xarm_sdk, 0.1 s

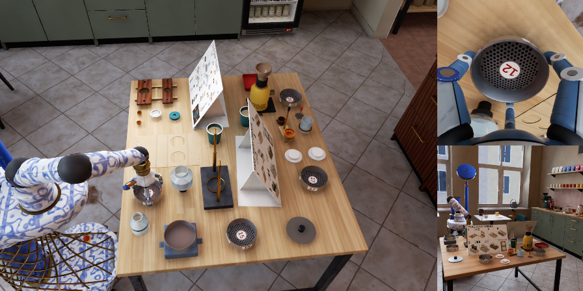R 474 21 792, 1 0 -100, 0 100 0, 118, tips 0 -69 148, 58 33 147, -57 33 147. Base. Camera 568 -867 2106, 16 63 -76, 98 -21 2
arm.set_servo_cartesian([473.9, 21.0, 792.0, 179.9, 0.3, -180.0])
arm.set_gripper_position(707)
arm.move_thumb(0.0, -68.6, 147.7)
arm.move_index(58.3, 32.8, 146.9)
arm.move_middle(-57.4, 32.5, 147.2)
base.move(0.0, 0.0, 0.0)

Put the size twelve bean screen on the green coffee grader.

arm.set_servo_cartesian([473.9, 20.9, 796.2, 179.7, 0.3, -180.0])
arm.set_gripper_position(618)
arm.move_thumb(0.0, -42.1, 148.7)
arm.move_index(20.5, 11.6, 143.6)
arm.move_middle(-20.9, 11.8, 144.1)
